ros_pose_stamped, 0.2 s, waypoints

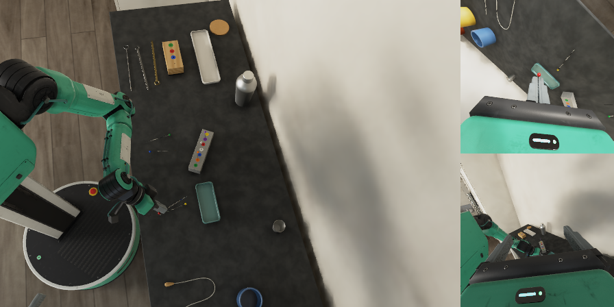R 513 -72 1466, -10 99 -7, 99 10 -1, 110. L 452 233 1045, 55 18 -81, -81 37 -46, 0. Camera 683 85 2152, -12 37 -92, 85 52 10
right_pose: {position: {x: 0.5127, y: -0.0719, z: 1.4656}, orientation: {x: -0.493, y: -0.540, z: -0.453, w: 0.509}}
right_gripper: {position: 0.1100}
left_pose: {position: {x: 0.4522, y: 0.2328, z: 1.0447}, orientation: {x: -0.555, y: 0.774, z: -0.091, w: 0.291}}
left_gripper: {position: 0.0004}

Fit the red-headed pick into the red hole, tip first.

right_pose: {position: {x: 0.5128, y: -0.0719, z: 1.4655}, orientation: {x: -0.493, y: -0.540, z: -0.454, w: 0.509}}
left_pose: {position: {x: 0.4412, y: 0.2554, z: 1.0459}, orientation: {x: -0.613, y: 0.720, z: -0.113, w: 0.305}}
